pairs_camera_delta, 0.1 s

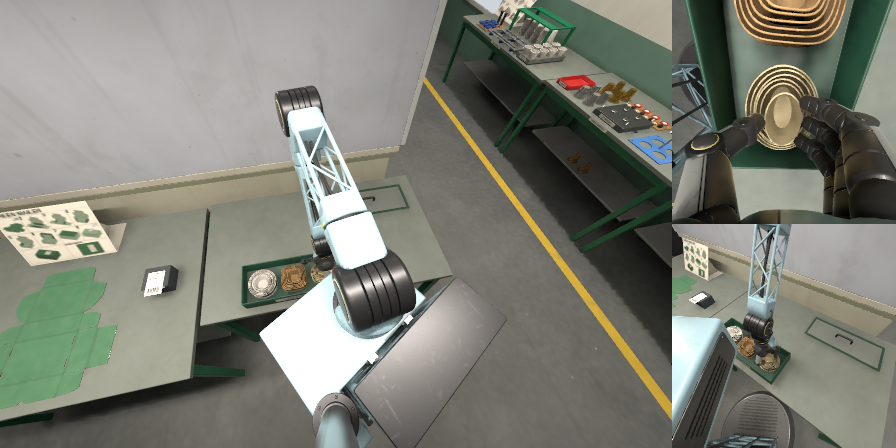R -51 212 1169, -1 51 86, -21 -84 50, 49, tips 0 -37 176, 30 28 178, 0 35 178, -30 26 178. Base. Camera 1184, 0 -53 -85

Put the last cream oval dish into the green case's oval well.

position x=+0 y=+0 z=-1 grip=-15 thumb thumb_x=+0 thumb_y=-1 thumb_z=+0 middle middle_x=+0 middle_y=+1 middle_z=+0 ring ring_x=+0 ring_y=+1 ring_z=+0 | base forward=+0 left=+0 turn_left=+0.0
